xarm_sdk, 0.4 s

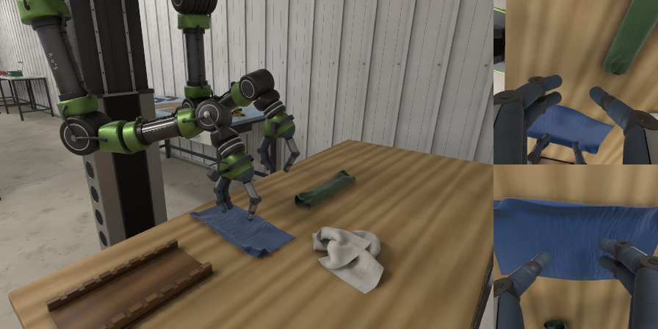R 481 3 911, -1 0 -100, -100 -6 1, 57, tips 0 -39 146, 12 35 147, -12 36 147. L 459 193 972, 0 0 -100, 97 22 0, 33, tips 0 26 146, 12 -25 147, -12 -25 146. Base. Camera 974 -480 1279, -65 68 -34, 73 69 -1
right.set_servo_cartesian([480.8, 3.3, 910.9, 179.4, -0.1, -86.5])
right.set_gripper_position(387)
right.move_thumb(0.0, -39.1, 145.8)
right.move_index(11.5, 35.2, 146.6)
right.move_middle(-11.5, 35.6, 146.7)
left.set_servo_cartesian([459.1, 192.8, 972.5, -179.7, 0.1, 103.0])
left.set_gripper_position(225)
left.move_thumb(0.0, 25.8, 145.5)
left.move_index(11.5, -24.7, 146.5)
left.move_middle(-11.5, -24.6, 146.4)
base.move(0.0, 0.0, 0.0)

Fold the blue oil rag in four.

right.set_servo_cartesian([479.9, -9.2, 920.3, 178.8, 0.0, -87.3])
right.set_gripper_position(246)
right.move_thumb(0.0, -26.0, 145.9)
right.move_index(11.5, 24.6, 146.7)
right.move_middle(-11.5, 24.9, 146.7)
left.set_servo_cartesian([467.4, 152.2, 963.3, -179.2, -0.2, 97.2])
left.set_gripper_position(223)
left.move_index(11.5, -24.8, 146.4)
left.move_middle(-11.5, -24.7, 146.3)
base.move(0.0, -0.1, 0.0)
